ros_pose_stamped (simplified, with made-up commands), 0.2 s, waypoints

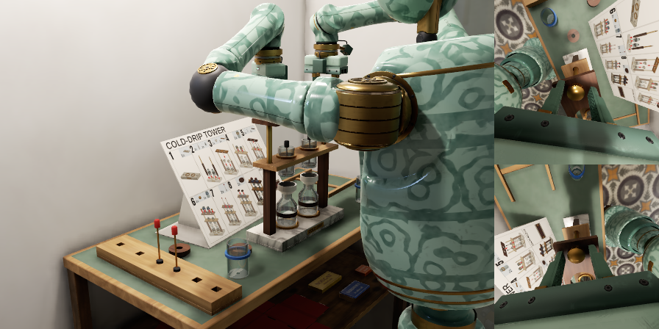R 452 -246 348, 0 0 -100, -100 -4 0, 42. L 456 5 347, 0 0 -100, 85 -53 0, 42. Base. Camera -297 960 564, 63 -73 -27, -76 -65 -2
right_pose: {position: {x: 0.4523, y: -0.2463, z: 0.3480}, orientation: {x: -0.721, y: 0.693, z: 0.001, w: 0.002}}
right_gripper: {position: 0.0418}
left_pose: {position: {x: 0.4560, y: 0.0048, z: 0.3472}, orientation: {x: 0.875, y: 0.484, z: 0.000, w: 0.003}}
left_gripper: {position: 0.0416}
base: {forward: 0.0000, left: 0.0000, turn_left: 0.000}

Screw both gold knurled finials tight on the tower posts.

right_pose: {position: {x: 0.4521, y: -0.2462, z: 0.3483}, orientation: {x: -0.719, y: 0.694, z: 0.001, w: 0.002}}
right_gripper: {position: 0.0513}
left_pose: {position: {x: 0.4557, y: 0.0045, z: 0.3468}, orientation: {x: 0.876, y: 0.482, z: 0.000, w: 0.002}}
left_gripper: {position: 0.0511}
base: {forward: 0.0000, left: 0.0001, turn_left: 0.001}
